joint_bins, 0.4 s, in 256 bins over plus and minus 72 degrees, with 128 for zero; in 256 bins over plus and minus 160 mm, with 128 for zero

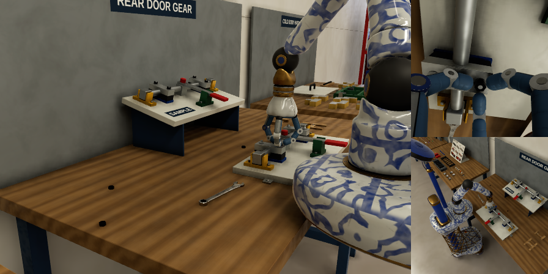R joints 71 30 45 128 -36 36 -161, 361 -191 70, 1 1 -100, -94 33 0, 19, tips 0 -17 133, 16 9 133, -16 9 133. Torso joints 579. Base. Camera -4 796 376, 52 -81 -26, -84 -54 0

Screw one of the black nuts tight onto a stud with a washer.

126 127 126 128 130 127 135 12 128 133 128 124 125 128 133 125 128 128 128 128 128
